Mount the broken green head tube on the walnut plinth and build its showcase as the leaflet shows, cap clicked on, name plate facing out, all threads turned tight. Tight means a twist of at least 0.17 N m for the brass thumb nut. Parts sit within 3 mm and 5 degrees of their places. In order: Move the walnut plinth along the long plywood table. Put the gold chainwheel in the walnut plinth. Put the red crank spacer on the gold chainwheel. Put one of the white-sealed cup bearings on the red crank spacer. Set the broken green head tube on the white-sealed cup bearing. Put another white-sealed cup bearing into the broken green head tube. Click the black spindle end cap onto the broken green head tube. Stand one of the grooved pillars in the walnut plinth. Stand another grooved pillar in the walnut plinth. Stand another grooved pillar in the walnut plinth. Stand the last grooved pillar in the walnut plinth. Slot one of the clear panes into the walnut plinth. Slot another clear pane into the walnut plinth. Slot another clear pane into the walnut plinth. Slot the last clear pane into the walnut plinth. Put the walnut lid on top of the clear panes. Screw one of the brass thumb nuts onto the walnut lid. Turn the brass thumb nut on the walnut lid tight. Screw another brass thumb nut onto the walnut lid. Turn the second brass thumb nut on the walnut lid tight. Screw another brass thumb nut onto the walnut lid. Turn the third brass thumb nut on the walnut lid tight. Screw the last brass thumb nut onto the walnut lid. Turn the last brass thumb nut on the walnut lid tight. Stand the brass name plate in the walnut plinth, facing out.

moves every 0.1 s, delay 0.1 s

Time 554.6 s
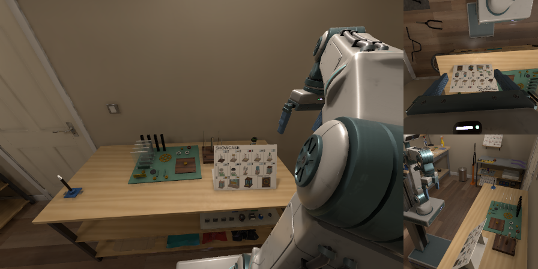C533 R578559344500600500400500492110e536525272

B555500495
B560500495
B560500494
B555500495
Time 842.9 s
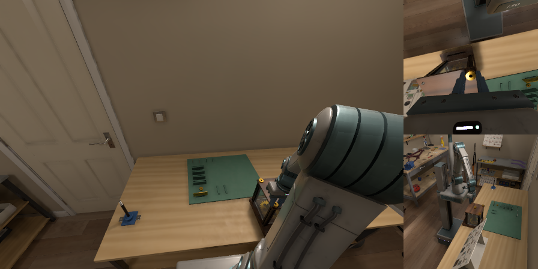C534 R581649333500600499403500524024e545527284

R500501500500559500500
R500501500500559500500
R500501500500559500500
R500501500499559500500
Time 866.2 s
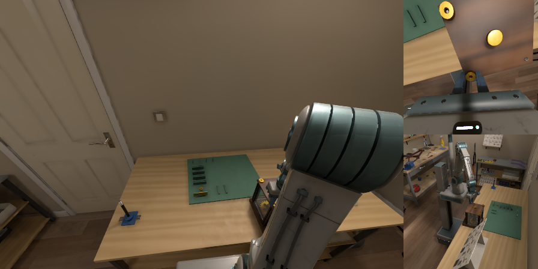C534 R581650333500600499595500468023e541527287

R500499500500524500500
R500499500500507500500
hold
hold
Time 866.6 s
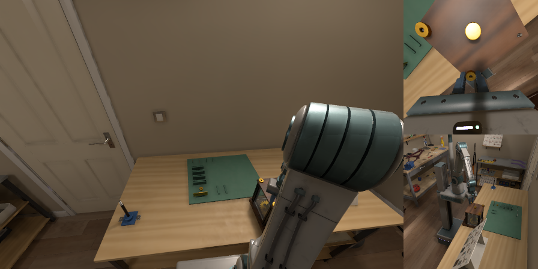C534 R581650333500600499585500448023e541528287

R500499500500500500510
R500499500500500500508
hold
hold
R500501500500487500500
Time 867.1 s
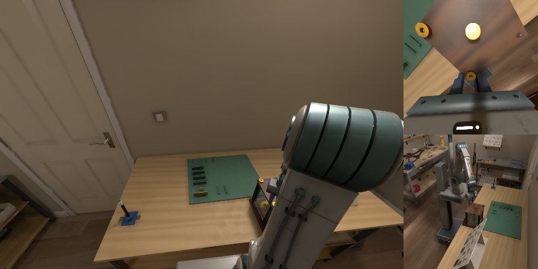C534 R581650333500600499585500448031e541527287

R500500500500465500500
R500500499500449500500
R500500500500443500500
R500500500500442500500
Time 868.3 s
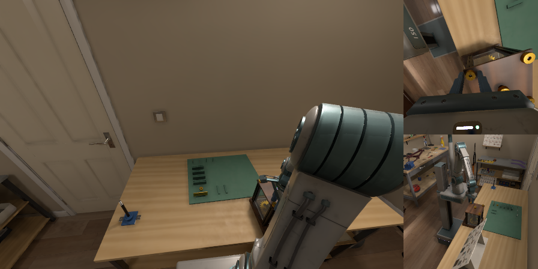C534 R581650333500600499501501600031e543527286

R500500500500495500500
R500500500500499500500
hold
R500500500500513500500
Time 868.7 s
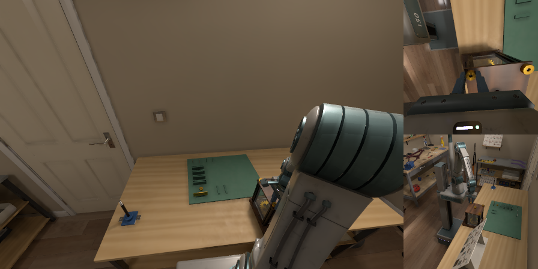C534 R581650333500600499493501600024e543527286

R500500500500536500500
R500500500500552500500
R500500501500558500500
R500500501500559500500
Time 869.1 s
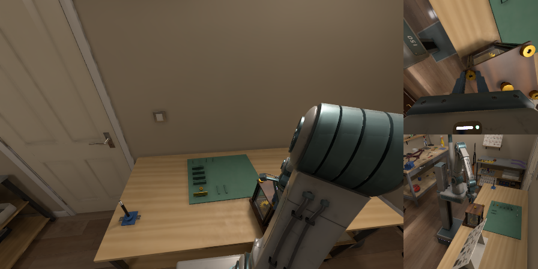C534 R581650333500600499544501590024e542527286

R500500501500560500500
R500500501500547500500
R501500500500524500500
R501500500
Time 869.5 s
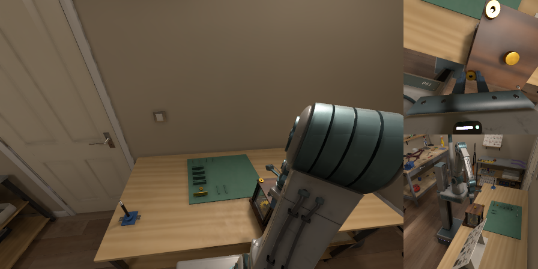C534 R581650333500600499593501538024e542527287

hold
hold
R501500500500518500500
R501500500500534499500
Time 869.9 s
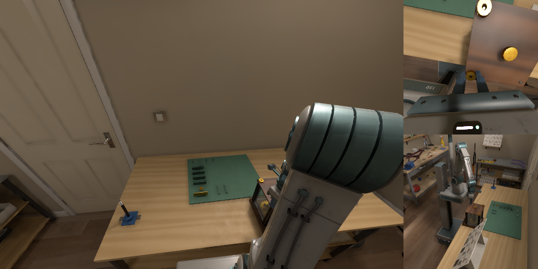C534 R581650333500600499596501528024e542527287

R500500500500542499500e501500499
R500500500500540500500
R500500500500526500500
hold
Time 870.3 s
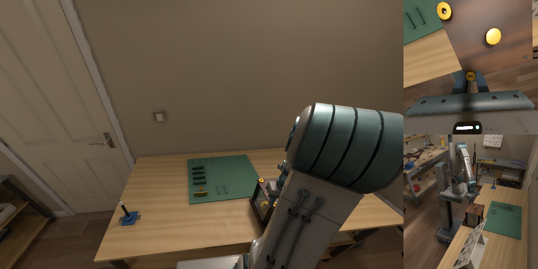C534 R581650333500600499598500478024e542527287

R500500500500502500500
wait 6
R500501500
hold
hold
R500501500500501500510
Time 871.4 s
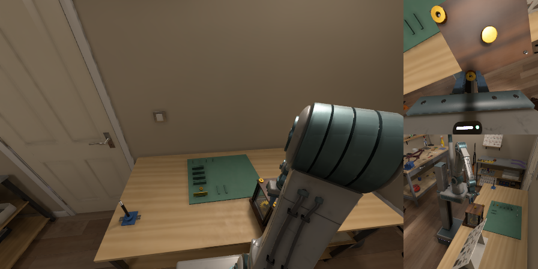C534 R581650333500600499597500477024e542527287

R500501500500500500509
hold
hold
R500493500500499500500
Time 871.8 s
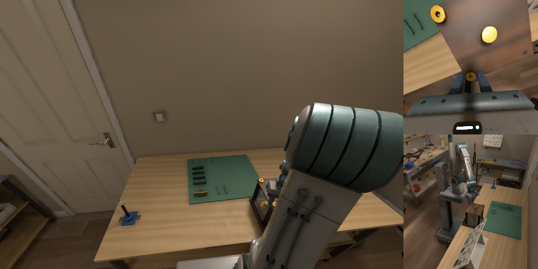C534 R581650333500600499597500477033e542527287

R500481500500497500500
R492471505500488500500
R478469515500475500500
R466480523500466500500
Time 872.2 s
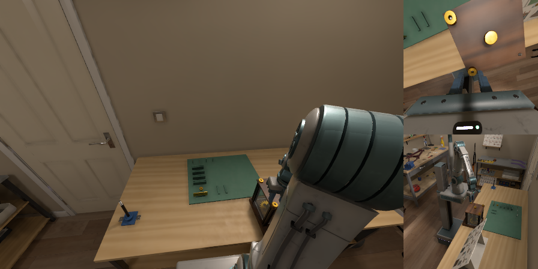C534 R577640336500600500600500495033e538526280

R460499527500463500500
R460514526500462500500
R463521525500463500500
R465523523500463500500
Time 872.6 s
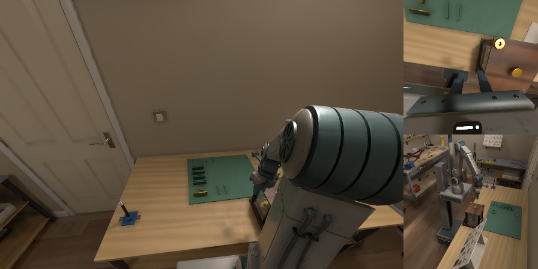C534 R561643347501600499588499547033e537527285

R467524521500463501500
R468524521500463501500
R469524521500463500500
R469523521501463500503
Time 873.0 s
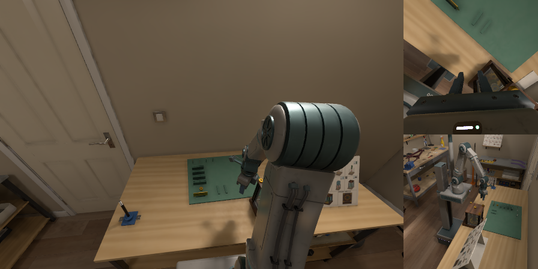C534 R548654356501600499552500586033e535530298

R469523520501463501500
R470523519500463501500
R470523520500463500500
R469524521501463500500
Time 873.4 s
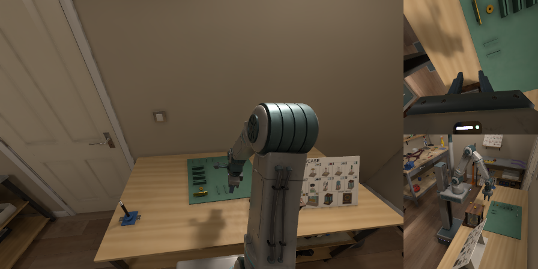C534 R535663364501600499500501600036e534535310

R469524521501463501500
R469524521500463501500e500520530
R468524521500463500500e499522531
R466525521500464500500
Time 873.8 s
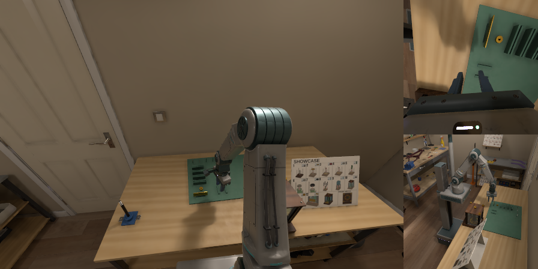C534 R522673373500600500449500586036e533543323

R465526522500464500500
R464528524500463501500
R462530526501463501500
R464528523501467500500
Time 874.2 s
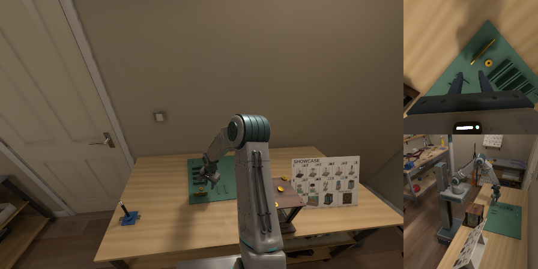C534 R507685383500600500412500547036e530555337

R471522518501475500500
R481514512500485500500
R493507505
R499503501
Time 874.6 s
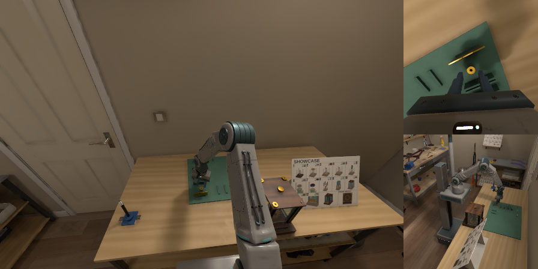C534 R498692389500600499403501524036e526564343

hold
hold
hold
R501511500
R501522499
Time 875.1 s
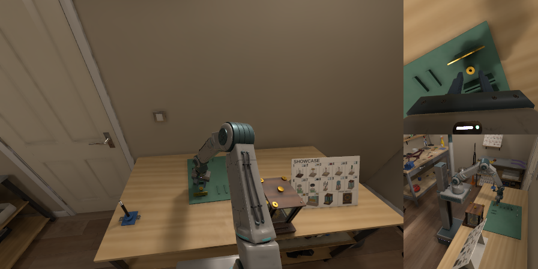C534 R498692389500600500403500524036e526565344

R500521499
R500511500
hold
hold
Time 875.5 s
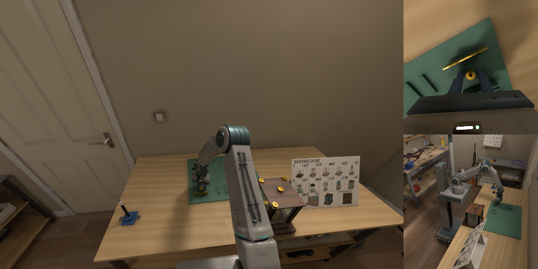C534 R499699389500600500403500525036e525568346

R500500500500500500476
hold
hold
hold
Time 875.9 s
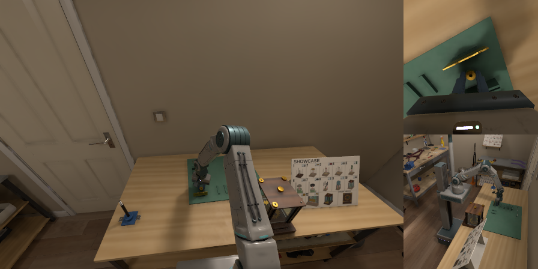C534 R499700389500600500403500525024e524568346

hold
hold
R507487498500496500500
R516473496500490500500
R529461492501481501500
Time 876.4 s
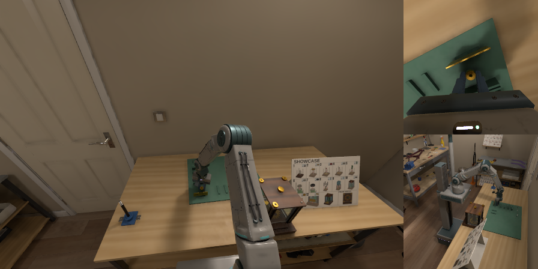C534 R502694388500600500402500518024e528564343

R539458489500474500500e545470475
R544455488500469500500e548471471
R545455489499467500500
R544456488499465500500
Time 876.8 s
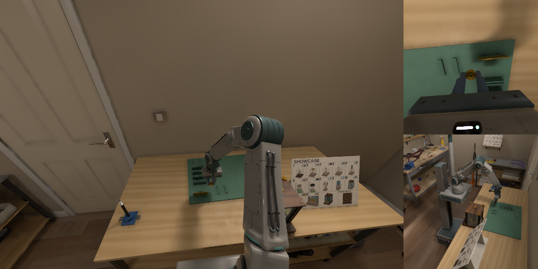C534 R518676383500600500403500476024e546552331

R543458488500464500500
R542459489500464500500
R541460489500464500500
R541463487499464499500
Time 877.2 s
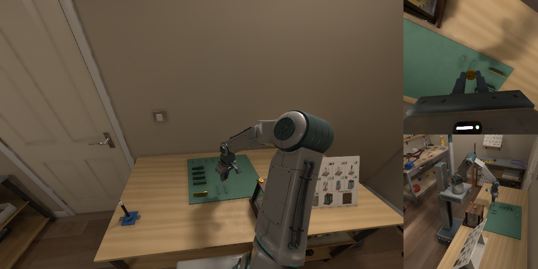C534 R536659378500600500427500431024e560543315

R542466486500464499500
R543469484500464500500
R544472482500464500500e521493463
R545476480500464500500
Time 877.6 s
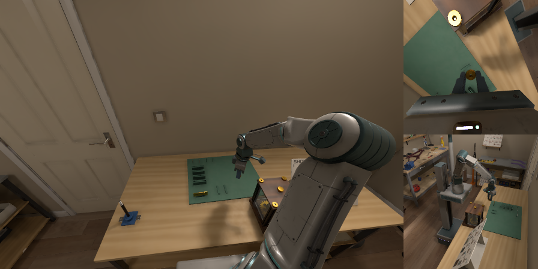C534 R554645371500600500471500404024e568538299

R546479478500464500500
R547483475500464500500
R548487472500464500500
R549491470500464500500
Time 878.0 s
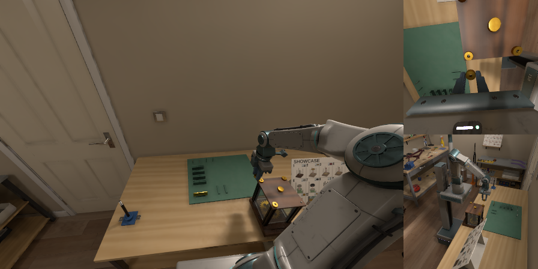C534 R573638361500600501522501402024e575537284

R550495468499464499500e525508463
R552498466500464499500e528512461
R553501464500465500500e528516460
R553504463500466500500
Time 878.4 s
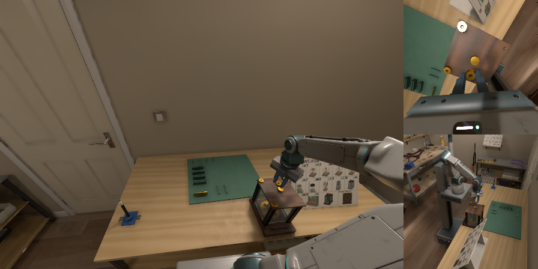C534 R595637347500600500567500426024e586541267

R550507466500469500500
R539511474500477500500
R525513483500485500500
R511510492500492499500
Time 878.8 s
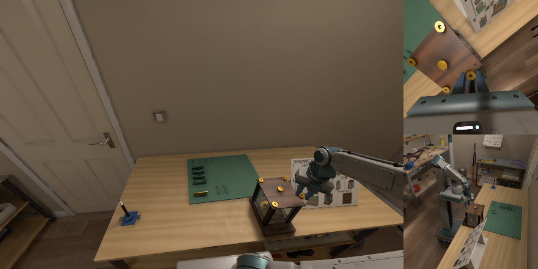C534 R611641335499600500588501453024e595549255

R503505497
hold
hold
R500500501
hold
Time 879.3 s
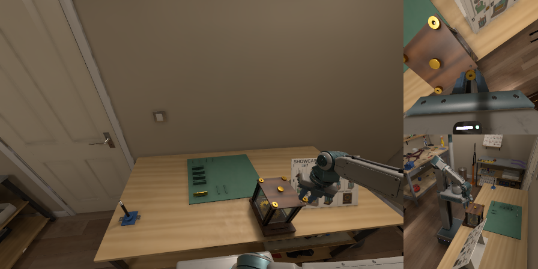C534 R612642334500600500589500455024e595550255

R500501501
R502509503
R503517506
R503516505
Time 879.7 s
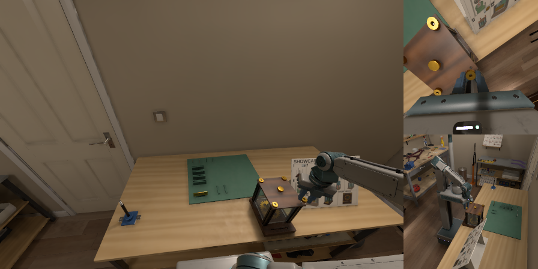C534 R613646336500600500589500455024e598551257

R501509502
R500505499
R500504500
R500503500
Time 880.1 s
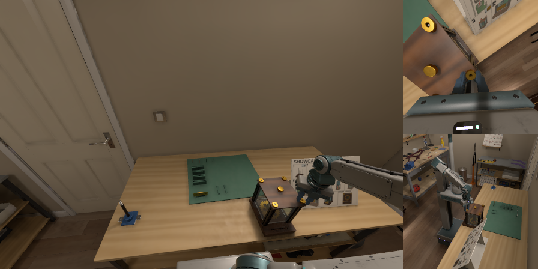C534 R613649336500600500589500455024e599552258

R500502500500504500500
R500502500500524500500
R500503501499547500500
R500503501499560500500
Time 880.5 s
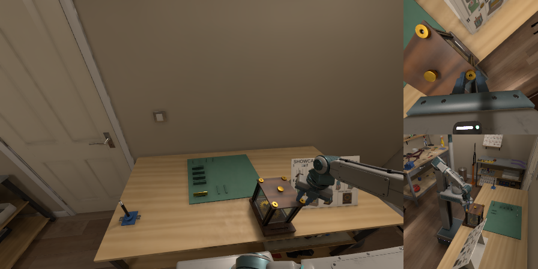C534 R613649336500600500570500429024e595549261

R500503501500562500500e480483517
R500502501500562500500
R500502501500563500500
R501502501500563500500
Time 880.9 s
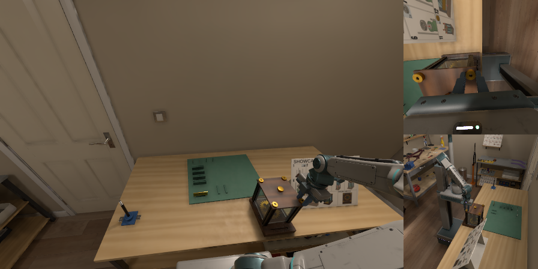C534 R613649337500600500489500401024e587542268

R501502501500559500500
R501499500500538500500
R500497500500515500500
R500497500500503500500
